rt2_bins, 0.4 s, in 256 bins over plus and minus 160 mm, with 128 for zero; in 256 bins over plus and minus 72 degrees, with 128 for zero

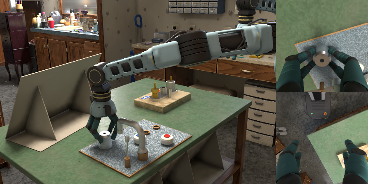R 343 60 1085, 0 0 -100, 0 100 0, 112, tips 19 -66 131, 19 66 131, -19 66 131, -19 -66 131. L 275 729 887, -1 0 -100, 11 -99 0, 30, tips 18 23 131, 19 -23 131, -19 -23 131, -19 23 131. Base. Camera -618 1008 1356, 86 -40 -32, -43 -90 -3

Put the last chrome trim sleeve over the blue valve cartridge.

0 128 128 128 128 128 128 0 128 128 128 128 128 128 128 128 128 128 128 128 130 125 134 128 128 128 227 128 126 128 128 131 127 128 131 127 128 126 127 128 128 128
